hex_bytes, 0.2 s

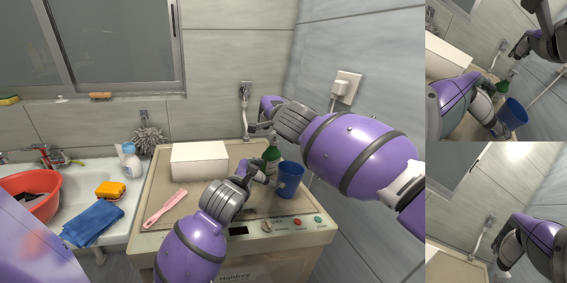R 155 224 544, -1 76 65, 4 -65 76, 0, tips 21 45 81, 18 48 125, 6 44 74, -10 40 66. L 163 330 410, 89 35 30, 32 0 -95, 91, tips 15 6 124, 21 -100 125, 4 -100 125, -12 -100 122. Camera 1340, 0 49 87, 100 0 0

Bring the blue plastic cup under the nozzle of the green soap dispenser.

7D883982689A798874FFF8008008008008008008008008008008008007E980E9298008008001AF8008048018007FF8018007FA800800800800
